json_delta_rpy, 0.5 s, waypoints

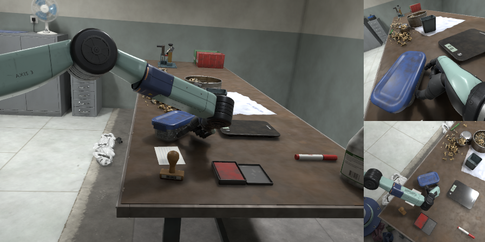R 90 755 24, -73 -13 -67, -15 99 -3, 46, tips 15 5 124, 15 89 126, 6 44 73, -10 40 65, -21 39 59. Camera 707 -51 393, -59 74 -31, 77 64 7

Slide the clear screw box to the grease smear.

{"arm": {"position": {"x": 48.9, "y": -3.9, "z": 43.0}, "grip": 0.75, "thumb": {"thumb_x": 1.0, "thumb_y": -17.6, "thumb_z": -1.1}, "index": {"index_x": 0.9, "index_y": 16.4, "index_z": -1.9}, "middle": {"middle_x": 0.0, "middle_y": 0.0, "middle_z": 1.6}, "ring": {"ring_x": -0.1, "ring_y": 0.2, "ring_z": 0.7}, "little": {"little_x": -0.5, "little_y": 0.1, "little_z": 0.8}}}
